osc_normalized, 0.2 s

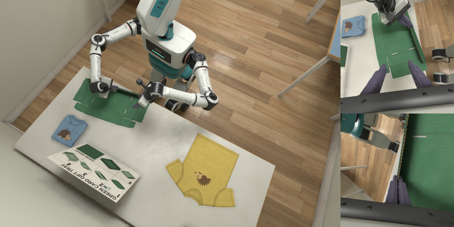R 451 -155 39, -49 -16 -86, 81 27 -51, 2. L 482 106 194, 18 -48 -86, -97 -21 -9, 65. Base. Camera 748 524 1196, -30 -20 -93, -60 80 3

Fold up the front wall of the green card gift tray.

[0.018, 0.008, -0.018, -0.053, 0.159, -0.001, 1.00, 0.000, 0.000, 0.000, 0.000, 0.000, 0.000, -0.02, 0.000, 0.000, 0.000]
